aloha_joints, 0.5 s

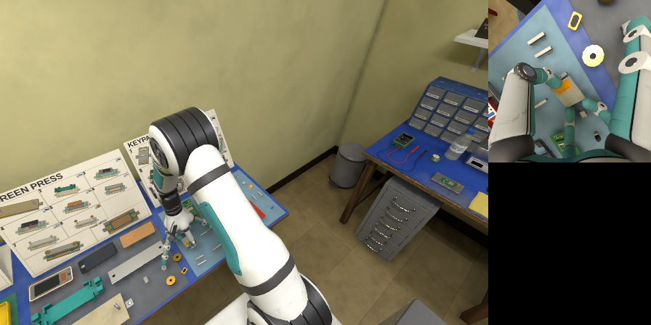R joints -4 45 105 0 47 0, 502 36 15, -29 -2 -96, 96 7 -29, 45, tips 0 -32 135, 108 -35 133, 17 24 132, -17 24 132, -109 -35 133. Torso joints 740. Base. Camera 10 138 849, 58 -43 -69, -60 -80 0
[-0.078, 0.784, 1.833, 0.008, 0.812, -0.005, 0.28, 0.000, -0.032, 0.135, 0.108, -0.035, 0.133, 0.017, 0.024, 0.132, -0.017, 0.024, 0.132, -0.109, -0.035, 0.133, 0.740, 0.000, 0.000, 0.000]

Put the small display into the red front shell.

[-0.078, 0.729, 1.847, 0.007, 0.856, -0.004, 0.26, 0.000, -0.030, 0.133, 0.102, -0.033, 0.138, 0.016, 0.023, 0.132, -0.017, 0.022, 0.132, -0.104, -0.034, 0.137, 0.740, 0.000, 0.000, 0.000]
